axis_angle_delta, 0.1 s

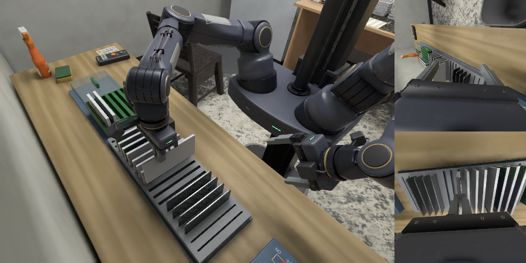R 606 -28 956, 0 0 -100, -1 -100 0, 7. L 388 193 978, 0 -70 -71, 0 71 -70, 103. Base. Camera 777 316 1449, -45 -52 -73, -77 64 2

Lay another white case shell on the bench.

right position: -0.9 0.6 3.4; rotation: -0.01 0.01 -1.00 7.5; gripper: 0.0
left position: 0.0 0.0 0.0; rotation: 0.73 -0.26 -0.63 0.1
base: 0.0 0.0 0.0
